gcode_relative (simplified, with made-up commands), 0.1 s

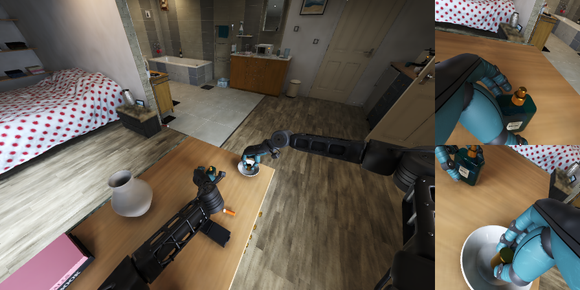R 525 -468 31, -4 9 -99, 92 39 0, 15, tips 15 28 125, 25 57 126, 6 57 125, -10 43 56. L 600 -284 32, 31 -70 -65, -92 -40 -2, 70, tips 15 -4 125, 24 -90 126, 6 -89 125, -10 -40 66. Base. Camera 228 -51 585, 61 -46 -65, -60 -80 0

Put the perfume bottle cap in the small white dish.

T1 G91 G1 X0.0 Y0.0 Z0.0 A0.0 B0.0 C0.0 S0.8
T1 M100 (thumb) -1.0 -10.0 3.0
T1 M100 (index) 1.9 7.1 2.5
T1 M100 (middle) 0.0 3.5 1.5
T2 G91 G1 X-2.8 Y6.0 Z5.0 A0.0 B0.0 C0.0 S96.0
T2 M100 (thumb) 0.0 6.0 -0.5
T2 M100 (index) -0.5 -4.4 0.0
T2 M100 (middle) 0.0 -6.0 0.0
